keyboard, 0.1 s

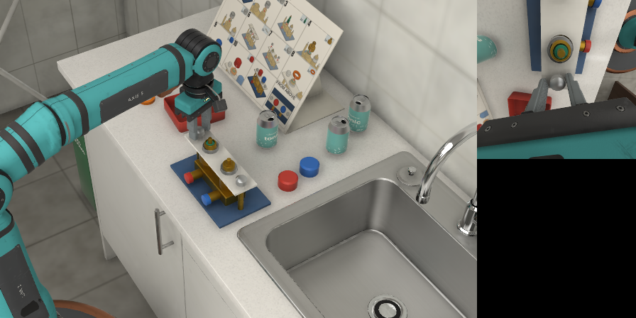R -72 1227 1327, 1 100 0, -65 0 -76, 33. Camera 1335, 1 71 71, 100 -2 0

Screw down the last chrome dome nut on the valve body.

-
